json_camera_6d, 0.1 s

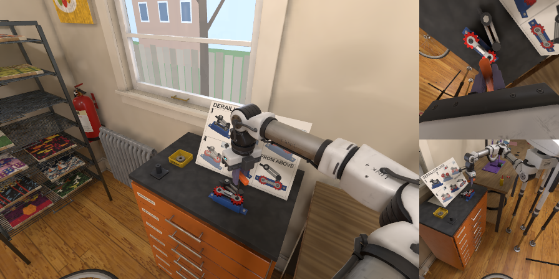R 96 130 629, 0 84 55, 91 -23 35, 15. Base. Head -8 33. Camera 594, 0 -84 -55
{"arm": {"position": [0.096, 0.130, 0.629], "rotation": [-0.414, -0.499, 0.761, 0.910, -0.227, 0.346], "gripper": 0.015}, "base": [0.000, 0.000, 0.000], "head": [-0.138, 0.577]}

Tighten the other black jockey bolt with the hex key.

{"arm": {"position": [0.096, 0.131, 0.629], "rotation": [-0.451, -0.489, 0.747, 0.893, -0.247, 0.377], "gripper": 0.000}, "base": [0.000, 0.000, 0.000], "head": [-0.138, 0.578]}
